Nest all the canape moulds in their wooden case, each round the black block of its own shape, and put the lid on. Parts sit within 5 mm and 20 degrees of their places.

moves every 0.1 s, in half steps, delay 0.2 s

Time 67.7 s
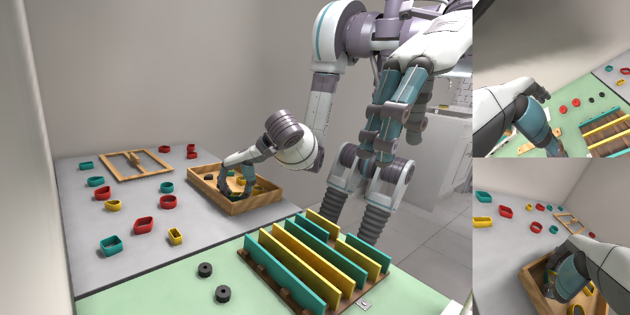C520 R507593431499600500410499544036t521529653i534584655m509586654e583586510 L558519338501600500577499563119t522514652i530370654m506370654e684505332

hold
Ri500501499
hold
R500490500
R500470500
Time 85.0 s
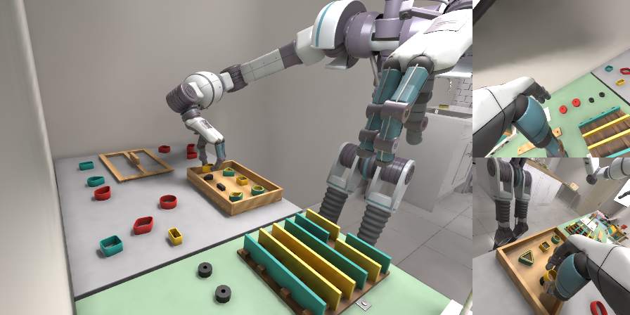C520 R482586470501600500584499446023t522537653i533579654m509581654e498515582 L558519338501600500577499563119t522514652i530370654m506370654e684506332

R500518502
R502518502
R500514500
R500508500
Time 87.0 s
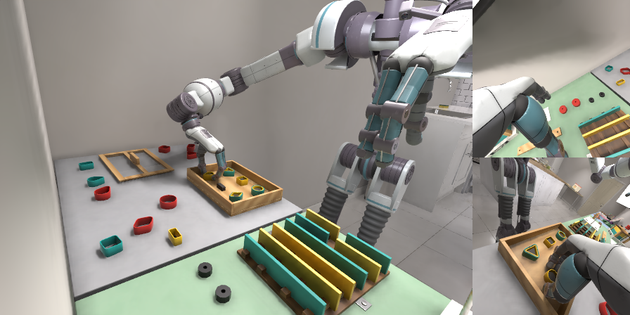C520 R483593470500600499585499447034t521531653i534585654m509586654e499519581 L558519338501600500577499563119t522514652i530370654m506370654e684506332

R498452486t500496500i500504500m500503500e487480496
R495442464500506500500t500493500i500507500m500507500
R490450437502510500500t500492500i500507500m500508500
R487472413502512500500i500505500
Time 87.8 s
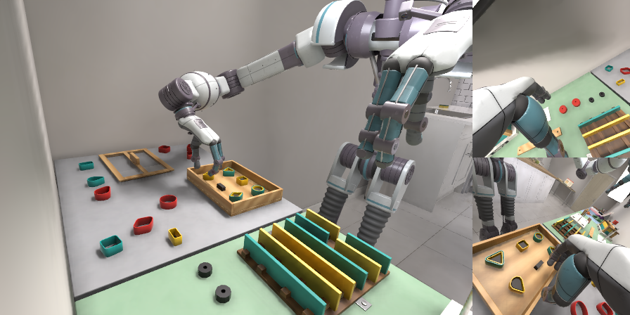C520 R479580446501600500578499438051t521522653i534594655m509594654e493523563 L558519338501600500577499563119t522514652i530370654m506370654e684506332

R484500393498514502500
R484500393498514502500
R484500393498514502500e490510408
R484502393498514502500e492504408
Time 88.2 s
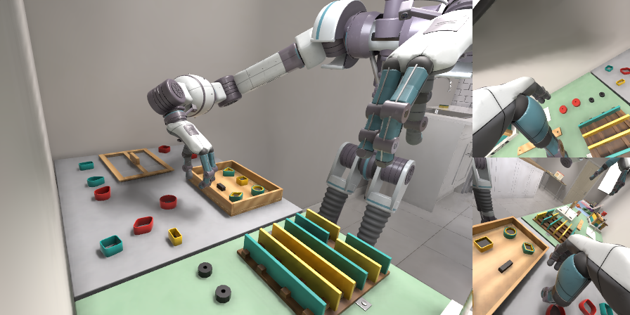C520 R476580423501600500572499430052t521522653i534594655m509594654e490529542 L558519338501600500577499563119t522514652i530370654m506370654e684506332

R484502393498514502500e494504406
R486504395500514502500
R484508397500514502500
R483514401498512502500
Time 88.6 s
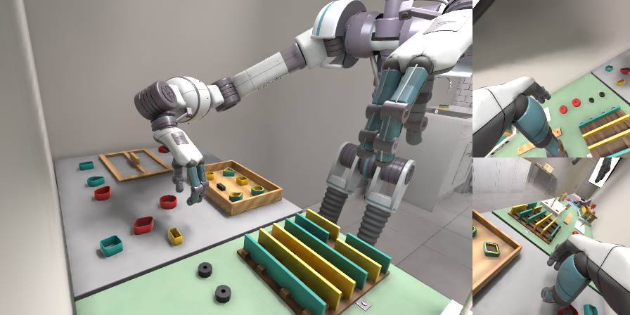C520 R473580400501600501564500424052t521522653i534594655m509594654e489530522 L558519338501600500577499563119t522514652i530370654m506370654e684506332

R488530425498510502500
R494542460498506502500
R496536488498504502500
R498520500
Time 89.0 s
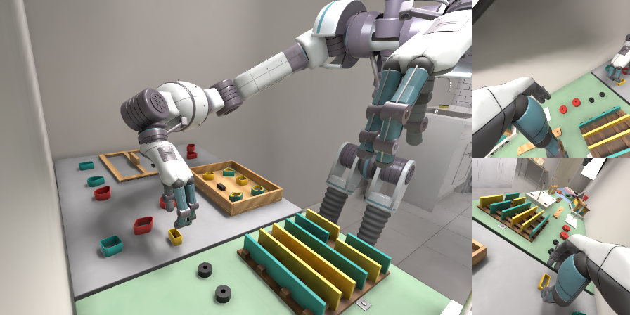C520 R471585384501600501559500419052t521522653i534594655m509594654e492531506 L558519338501600500577499563119t522514652i530370654m506370654e684506332

hold
R500502502498500500500
hold
hold
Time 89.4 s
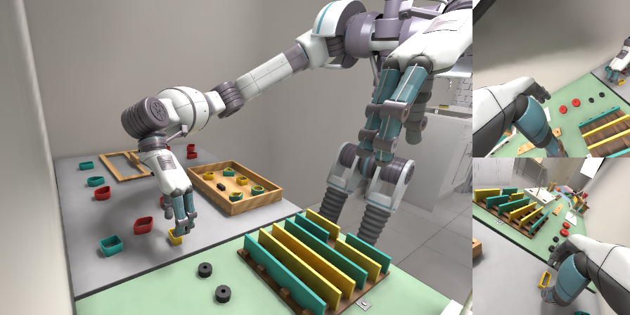C520 R470588384500600500558500419052t521522653i534594655m509594654e492532506 L558519339501600500577499563119t522514652i530370654m506370654e684505332

hold
R500514500
R500526498t500502500i500498500m500498500
R500534498502502502500t500505500i500495500m500495500
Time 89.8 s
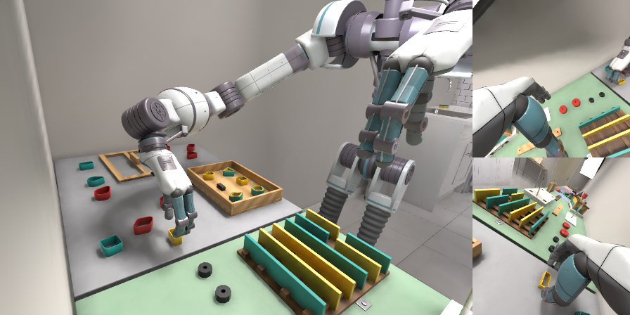C520 R470589384500600499558499419052t521522653i534594655m509594654e493532506 L558519338501600500577499563119t522514652i530370654m506370654e684505332

R500530498
R500522500500500500500i500495500m500495500
R500512502t500503500i500495500m500495500
Ri500495500m500495500
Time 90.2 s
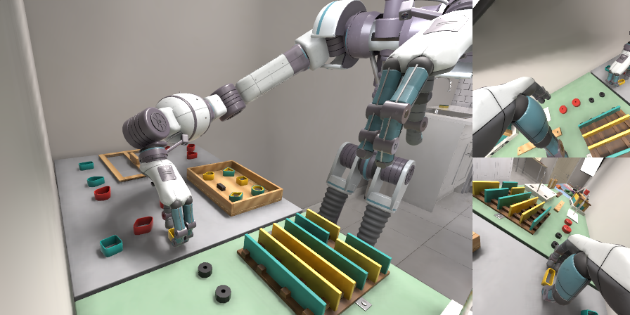C520 R470595384500600500558500418042t521527653i534589655m509589654e494534505 L558519338501600500577499563119t522514652i530370654m506370654e684506332

R500502500t500503500
Rt500499500i499500500m499500500
Rt500503500i500499500m500499500
Rt501507499i500497499m500498499
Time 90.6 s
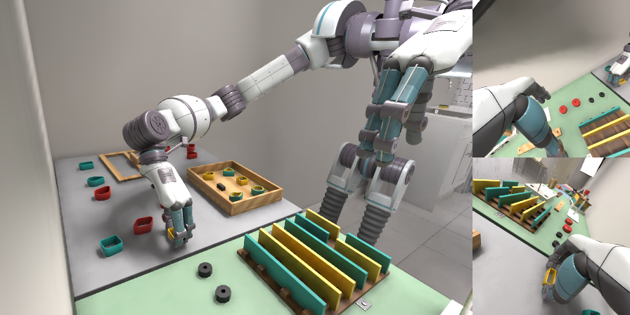C520 R470596384500600500558500418037t521527653i534585655m509585655e494535505 L558519338501600500577499563119t522514652i530370654m506370654e684505332

Rt501509499i500496499m500496499
R500496500
R500474500t500509499i499495500m500495499
R503450506i499495499
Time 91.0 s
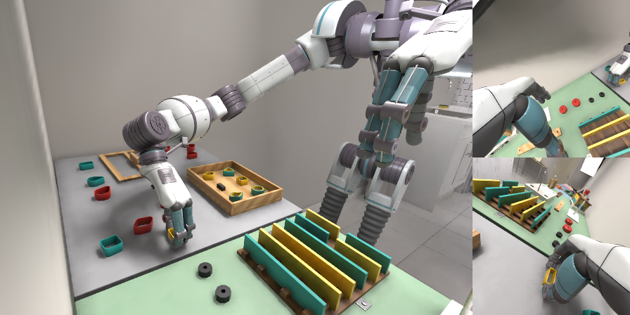C520 R470596384500600500558500418035t522529653i534585654m509585654e494535505 L558519338501600500577499563119t522514652i530370654m506370654e684506332

R510432527e480478540
R520432554e480480568
R527452581t501508498e486490593
R535476598
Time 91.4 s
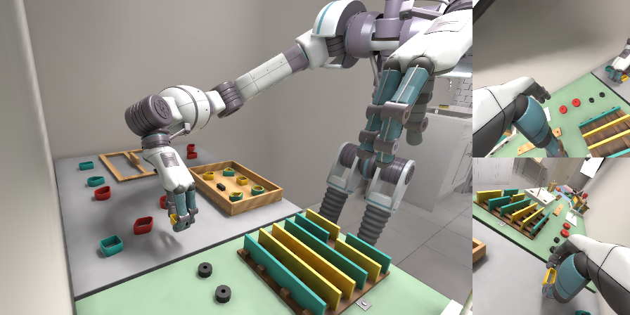C520 R472583389499600500558500418035t521529653i534584654m509585654e491531513 L558519338500600500577499563119t522514652i530370654m506370654e684505332

R540496605t501507499i500496500
R538498605t501508499
R538500605t501509498i500496499
R541502607
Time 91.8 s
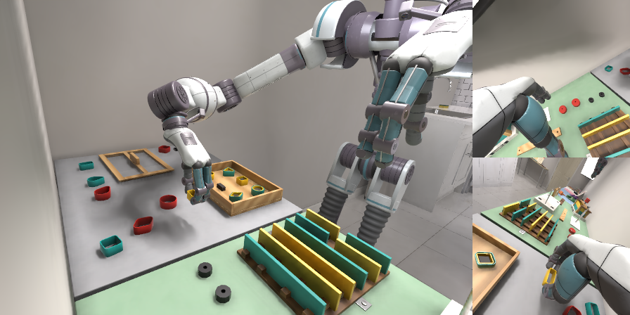C520 R480579410499600500557500418035t522529653i534584655m509584654e491531537 L558519338500600500577499563119t522514652i530370654m506370654e684505332

R539500607t500507499
R538502605500498498500t500507499
R538504601t500509499e520464604
R535508596
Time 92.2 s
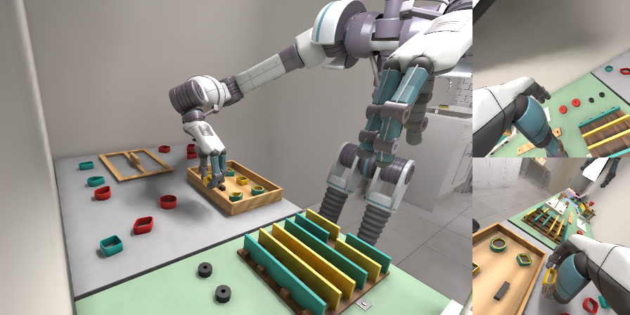C520 R488579433499600499558500418035t522529653i534584654m509584654e495527561 L558519338500600500577499563119t522514652i530370654m506370654e684505332

R528514575
R520518550t501509498
R508516523
R501510506t501508499
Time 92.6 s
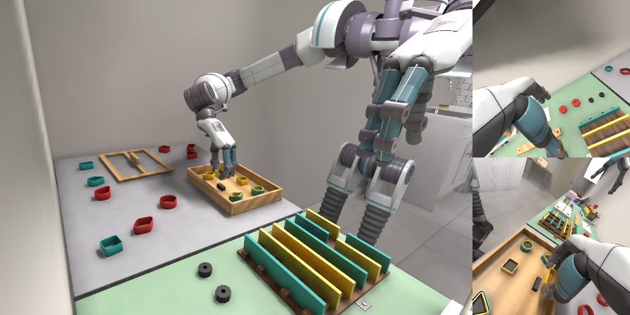C520 R494582449499600499558500419035t521529653i534584654m509584654e499521578 L559519339500600500577499563119t522514652i530370654m506370654e684505332

R500508500502500498500
hold
hold
Rt500507498m500497499
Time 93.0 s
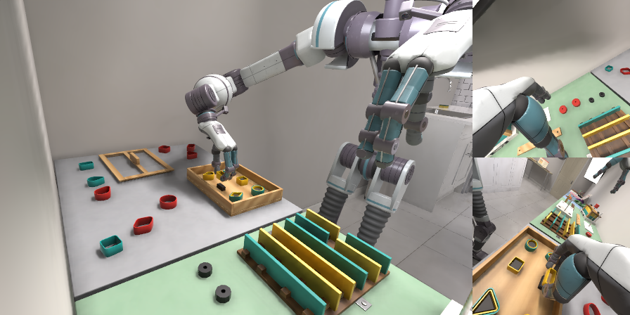C520 R494584450500600500558500419035t522529653i534584654m509584654e499521578 L558519338501600500577499563119t522514652i530370654m506370654e684505332

R500500500i499497499
Rt500506499i499497500
R500502500t501508499m500496499
R500516498500498502500t501509499i499496500
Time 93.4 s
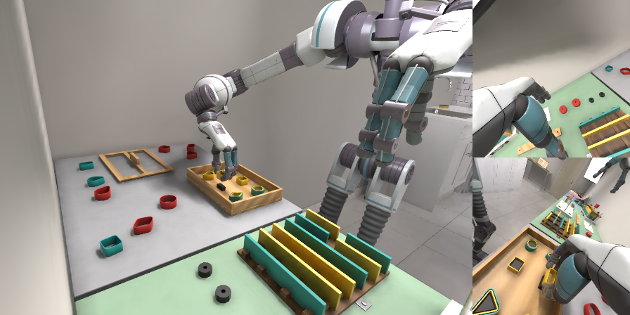C520 R494584450500600500558500419035t522529653i534584654m509584654e499521578 L558519338501600500577499563119t522514652i530370654m506370654e684505332

R502530498t501510498i499495499m500495499
R502530498502498502500
R500520500t500508499i500496499m500496499
R498516500t500506499
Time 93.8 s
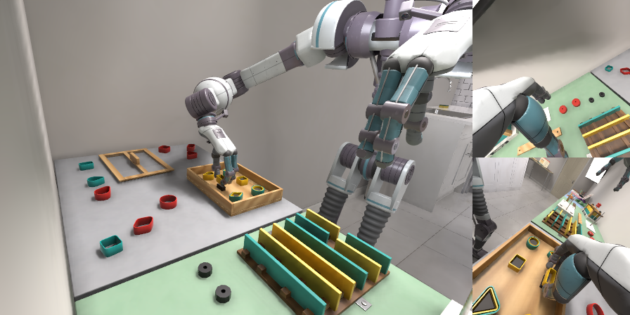C520 R494588450500600501559501419035t522529653i534584655m509584655e499523577 L558519338501600500577499563119t522514652i530370654m506370654e684506332

R500518500
R500516500t500506499i499497499m500497499
R500510500t500505499
Ri499498499
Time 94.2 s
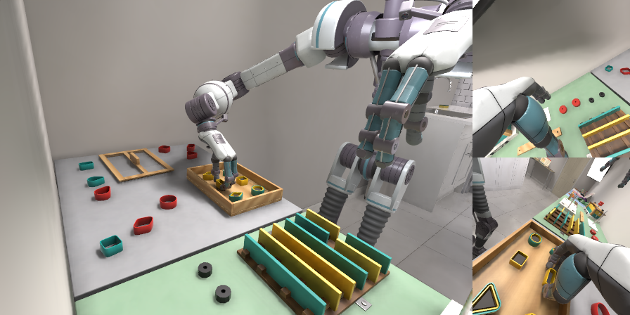C520 R494592450499600501559501420035t522529653i534584655m509584655e500524576 L558519338501600500577499563119t522514652i530370654m506370654e684505332

R500502500
Rt500508499i500497500
Rt501510499i500496500m500496499
Rt501510498i500495499
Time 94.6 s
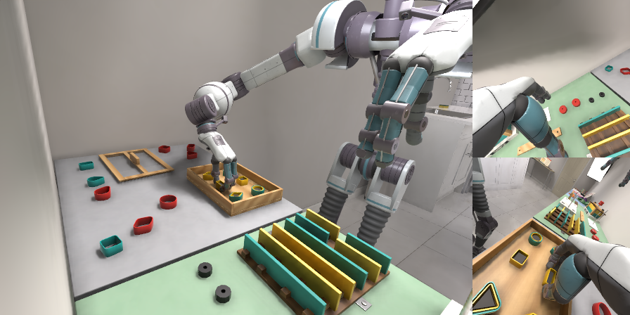C520 R494593450499600501559501419036t522528653i533584654m509584655e500525576 L558519338501600500577499563119t522514652i530370654m506370654e684505332

hold
Rt500506499i499497499m500497499
Rt500502500i500499500m500499500
Rt500499500i500501500m500501500
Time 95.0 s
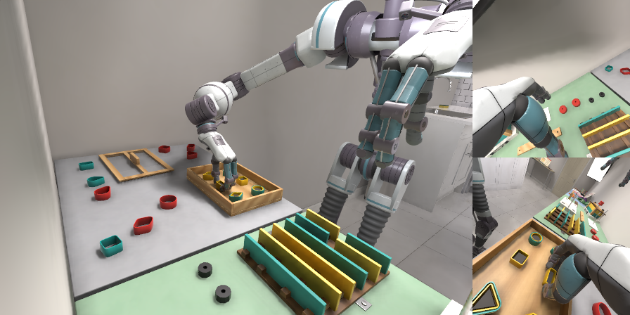C520 R494593450499600501559501419035t522529653i534584655m509584655e500525576 L558519338501600500577499563119t522514652i530370654m506370654e684505332

hold
Rt500499500i500501500m500501500
Ri500502500m500501500
Rt500497500i500504500m500503500
Rt500494500i500508500m500507500
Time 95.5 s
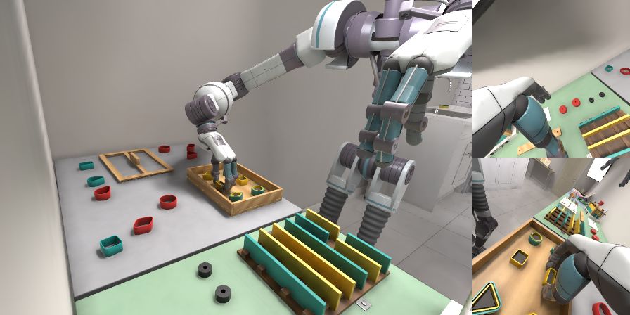C520 R494593450499600501559501419039t522527653i534586655m509586655e500525576 L558519338501600500577499563119t522514652i530370654m506370654e684505332

Rt500496500i499506500
Rt500499500
hold
Ri500499500
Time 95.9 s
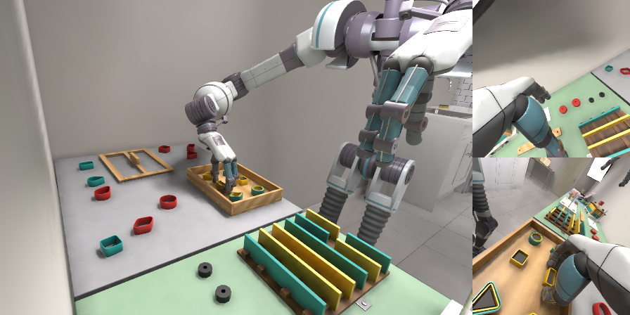C520 R494593450499600501559501419050t521523653i534593655m509592655e500525576 L558519338501600500577499563119t522514652i530370654m506370654e684505332

R500498500
R500480500
R496460501498502500500t500499500i500501500
R477444506498510500500t500496500i500505500m500504500
R453444513500520500500t500495500
R426460517500528500500
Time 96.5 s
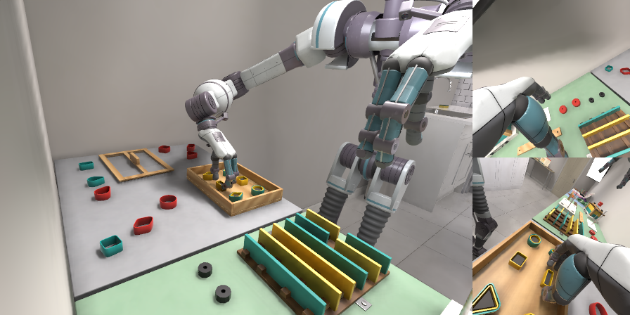C520 R494588450499600500559501419049t522523653i534592655m509593655e500523577 L558519338501600500577499563119t522514652i530370654m506370654e684505332

R406482522500532500500
R397496526500534500500
R395500526500534500500e498480514
R397500526500532500500e495482509
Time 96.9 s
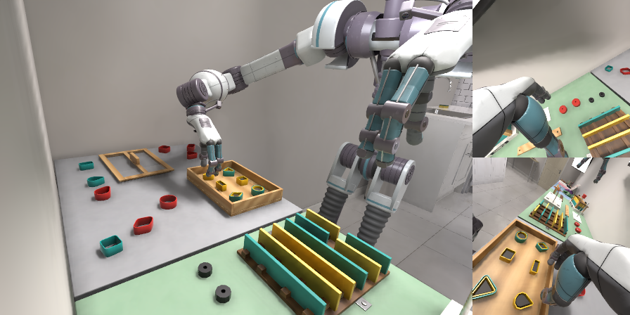C520 R476579454499600501540501408057t521519653i534597655m509597655e499516582 L558519338501600500577499563119t522514652i530370654m506370654e684505332

R396500524500532502500
R396502524500534502500
R396500524498534502500
R397500526498534502500
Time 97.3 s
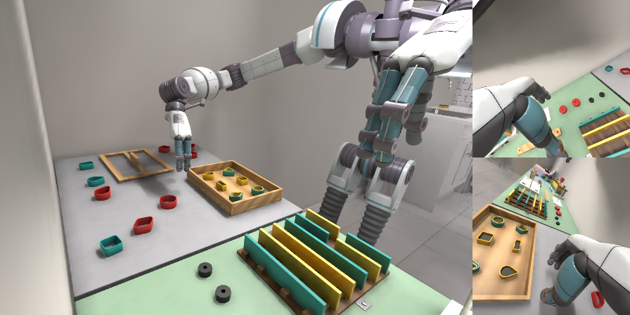C520 R457580459500600501519501402058t521519653i534597655m509597655e498514583 L558519338501600500577499563119t522514652i530370654m506370654e684506332

R395500526500534502500
R394500524500534502500
R396502524500532502500
R396500524501532504500
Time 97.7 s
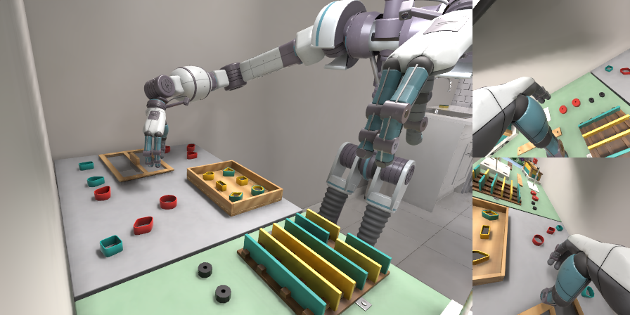C520 R431579465500600500491500400058t521519653i534597655m509597655e496514580 L558519338501600500577499563119t522514652i530370654m506370654e684506332

R396500524501534504500e486498474
R396500524500534502500e483498468
R396500524500534502500
R396504524500534502500
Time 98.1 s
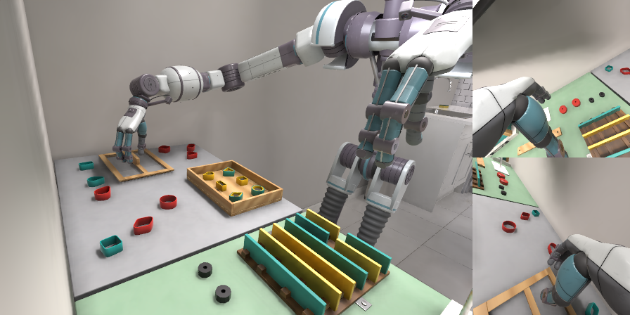C520 R409579470500600500467500406058t521519653i534597655m509597655e493514574 L558519338501600500577500563119t522514652i530370654m506370654e684505332

R394500522501532504500
R394500524501532504500
R396504524500534502500
R402512521500532502500
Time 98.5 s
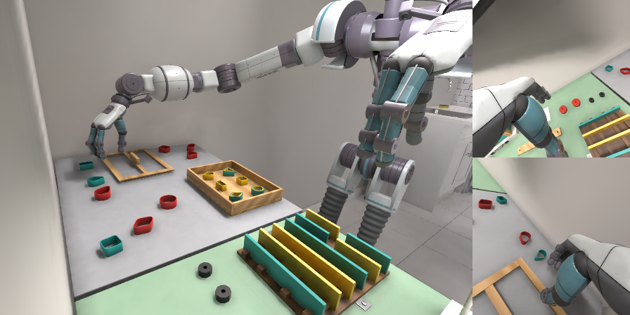C520 R387580475501600499445500416058t521519653i534597655m509597655e489515563 L558519338501600500577499563119t522514652i530370654m506370654e684505332

R412522518503530504500
R443534511503522504500
R474538504503512504500
R494528501
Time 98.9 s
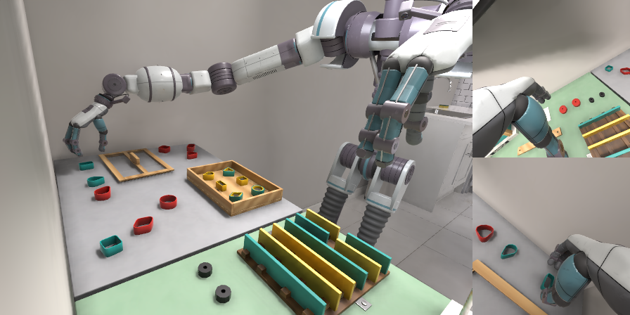C520 R367583480501600499427500431058t521519653i534597655m509597655e484515548 L558519338501600500577499563119t522514652i530370654m506370654e684505332

R500510498500502502500
hold
hold
R500502500
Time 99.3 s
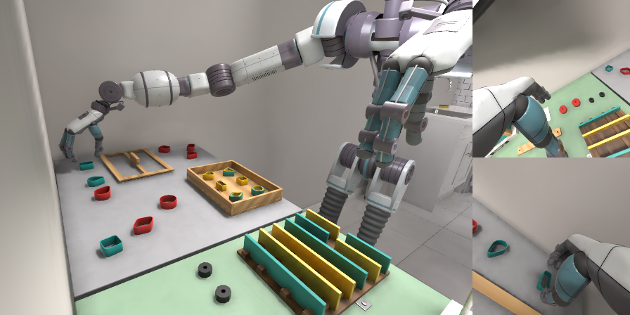C520 R365587480500600499425500434058t521519653i534597655m509597655e485517546 L558519338501600500577499563119t522514652i530370654m506370654e684505332

hold
R500502500
R500514500502498500500
R500528502t500504500i500498500m500497500
